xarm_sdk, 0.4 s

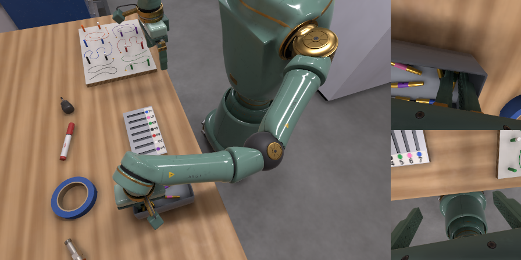R 475 -28 981, 0 0 -100, 0 -100 0, 110. L 682 343 822, 13 -2 -99, 98 -15 13, 10. Camera 635 538 1435, -26 -47 -84, -89 45 3
right.set_servo_cartesian([475.0, -28.4, 981.3, 180.0, 0.1, 0.0])
right.set_gripper_position(850)
left.set_servo_cartesian([681.5, 343.4, 822.2, 172.5, 0.2, 81.0])
left.set_gripper_position(77)

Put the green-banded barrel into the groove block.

right.set_servo_cartesian([474.8, -28.4, 981.3, 180.0, 0.0, 0.0])
left.set_servo_cartesian([681.8, 343.0, 819.6, 172.5, 0.2, 81.1])
left.set_gripper_position(0)
